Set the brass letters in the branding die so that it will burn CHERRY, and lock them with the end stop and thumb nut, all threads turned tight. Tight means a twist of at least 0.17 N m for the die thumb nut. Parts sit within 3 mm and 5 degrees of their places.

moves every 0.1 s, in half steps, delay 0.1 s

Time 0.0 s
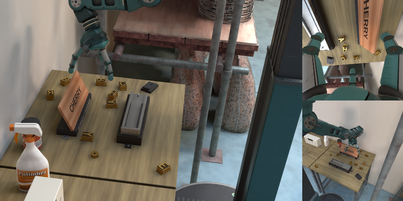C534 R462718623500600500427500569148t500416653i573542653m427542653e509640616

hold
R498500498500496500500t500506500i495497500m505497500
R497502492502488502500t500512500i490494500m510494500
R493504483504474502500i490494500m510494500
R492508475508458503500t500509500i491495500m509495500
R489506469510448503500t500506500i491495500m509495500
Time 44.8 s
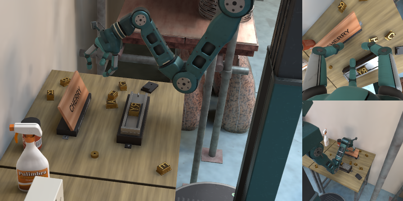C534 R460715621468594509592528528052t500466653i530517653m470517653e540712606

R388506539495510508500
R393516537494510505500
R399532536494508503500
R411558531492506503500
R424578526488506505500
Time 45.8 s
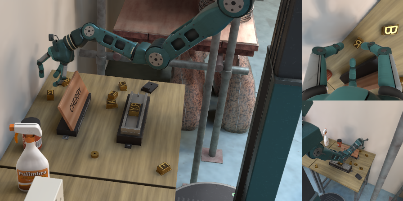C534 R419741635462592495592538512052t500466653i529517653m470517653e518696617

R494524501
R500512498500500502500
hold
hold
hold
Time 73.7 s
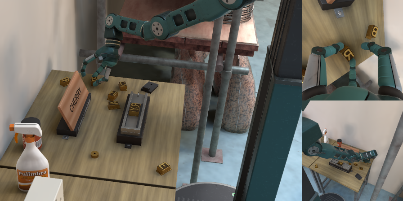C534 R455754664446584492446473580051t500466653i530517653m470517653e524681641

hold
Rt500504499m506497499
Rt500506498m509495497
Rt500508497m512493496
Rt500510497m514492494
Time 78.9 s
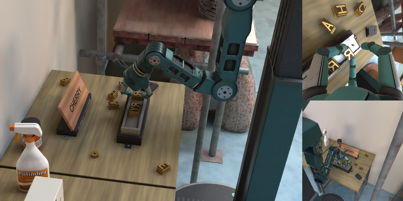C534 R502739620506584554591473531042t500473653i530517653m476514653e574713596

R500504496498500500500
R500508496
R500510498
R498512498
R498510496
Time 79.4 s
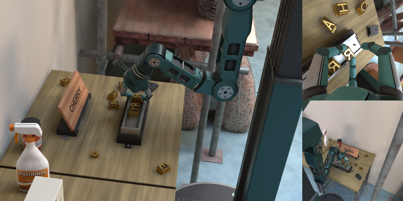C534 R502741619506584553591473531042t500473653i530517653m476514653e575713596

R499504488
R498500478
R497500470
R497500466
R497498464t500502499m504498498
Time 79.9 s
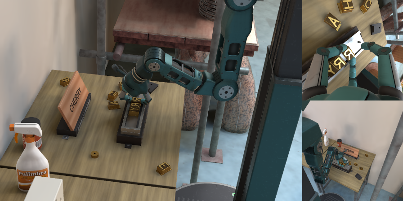C534 R501742614506584554591473531042t500473653i530517653m476514653e574713596

R495500463t500503499m505497498
R495500469t500505498m507496497
R498500480t500507498m510494496
R499500490t500509497m512493495
Rt500511496m514492494
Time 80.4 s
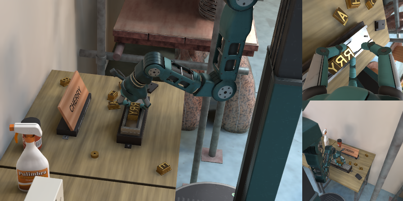C534 R500742607506584553591473531043t500473653i530517653m475514653e572713595

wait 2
R500500500t500501500m501499500
Rt500499500m500500501
R500500500500502500500i499499500m500500501
Rt500501500i498499500m501500500
Ri497498500
Ri496498500
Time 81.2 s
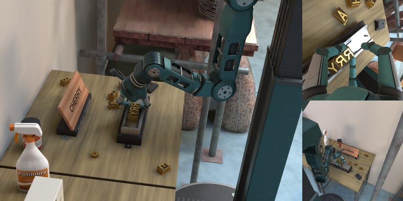C534 R500742607507584553591473531044t500471653i529517653m475514654e572713595

R500502500
R500498500t500502499
R500488500m501499499e502486500
R500470500e502468500
R500454500t500502499e500456500
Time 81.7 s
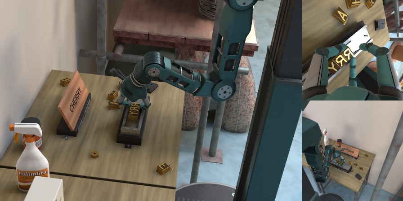C534 R500740607507584553591473531040t500472653i525515653m475515653e572710595

R500446500t500499500m500500499e498456500
R500448500e498456500
R500454500e500456500
R500456500e502456500
R500456500i499500500e502456500
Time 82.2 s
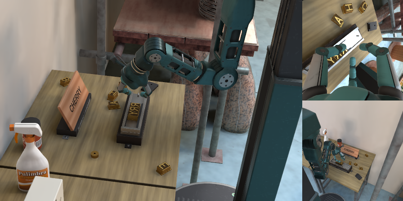C534 R500727607507584553591473531040t500472653i525515653m475514652e571698595

R500458500e502456500
R500462500e504456500
R500472500e506460501
hold
hold
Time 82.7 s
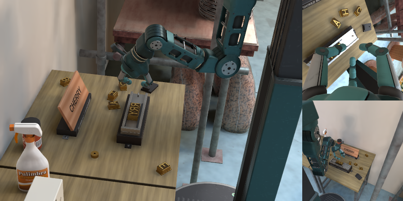C534 R500717607507584553591473531040t500472653i525514653m475514652e572688595

hold
hold
hold
R502500496496490500500
R505502490490480497500
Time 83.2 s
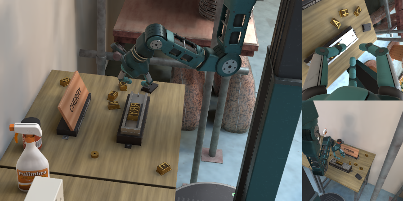C534 R500717607505585553590474533040t500472653i525514653m475514652e573689596

R508506481483464493500
R510508475477450492500
R512510471472442496500
R514510471472438500500
R515512469473436506500
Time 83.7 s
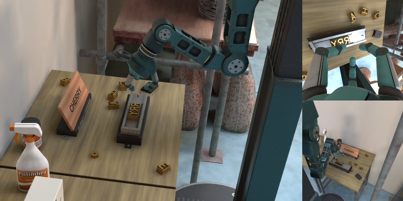C534 R503720599490594533564481574040t500472653i525514653m475514652e581688596

R513512469477436508500
R513512467483434509500
R511514465491432507500
R511514465497430508500
R513514463503428508500
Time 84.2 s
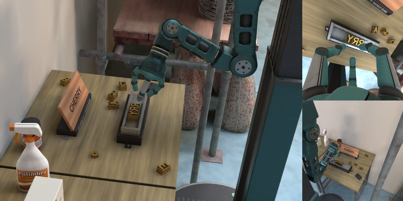C534 R506723590470595508510494599040t500472653i525514653m475514652e587687594

R513514463509428509500
R513514461513430509500
R513514463513432513500
R513516463515432517500
R513516463517432517500
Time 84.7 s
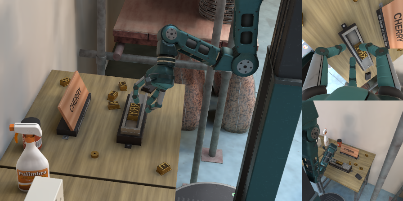C534 R509727579458591496450481584040t500472653i525514653m475514652e588687595

R513514463517432515500
R513514463519432516500
R513514463519434516500
R513514461519434516500
R513514461521434518500
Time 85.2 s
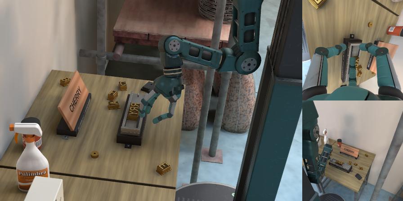C534 R512731569452586482416460535040t500472653i525514653m475514652e589687599

R513514461520436520500
R513514463520436520500
R511514463523438518500
R511514463527438516500
R511514461527436512500
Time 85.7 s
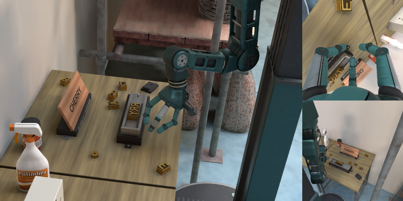C534 R516735558451582471421444474040t500472653i525514653m475514652e586687603

R511514461529436510500
R511514461529438512500
R511514459529436512500
R511514459531436513500
R511514461531438511500
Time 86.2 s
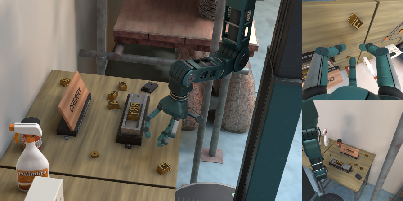C534 R519739548460586468459452422040t500472653i525514653m475514652e578688602

R511512463531438509500
R511512463532440507500
R509512467530446503500
R509510469528452498500
R506512474524460496500
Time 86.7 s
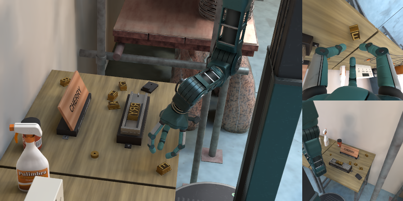C534 R522742539472593475508477403040t500472653i525514653m475514652e572689593

R506514480518468498500
R503514490510482499500
R500512496504492498500
hold
R500502500
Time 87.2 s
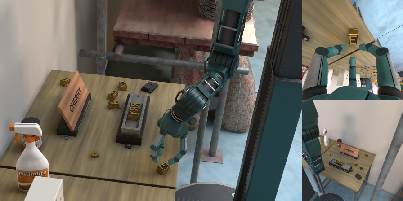C534 R523746536478595480524485404040t500472653i525514653m475514652e570688589

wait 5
R500502500
hold
hold
hold
R502512500498500500500
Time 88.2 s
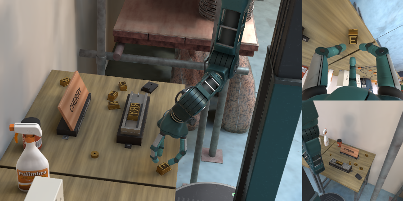C534 R523746536478595480523485404040t500472653i525514653m475514652e570688589

R502524500
R502534500
R500536498500502502500
R500530500
R500518500
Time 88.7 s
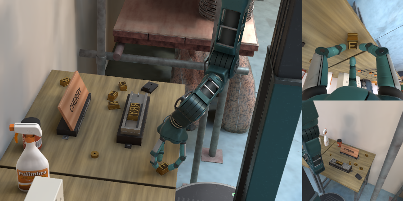C534 R523753536477595479523485404040t500472653i525514653m475514652e570688589

hold
R500502500
hold
hold
Rt500508500i493496500
hold
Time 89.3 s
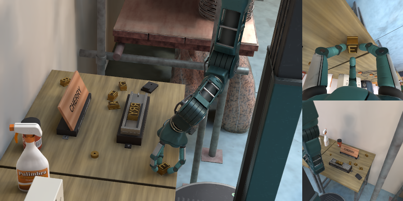C534 R523755536477595479523485404038t500473653i524514653m475514652e570688589

hold
Rt500506499i495497499
Rt500508498i492495497
Rt500511497i489494496
Rt500512496i486492494
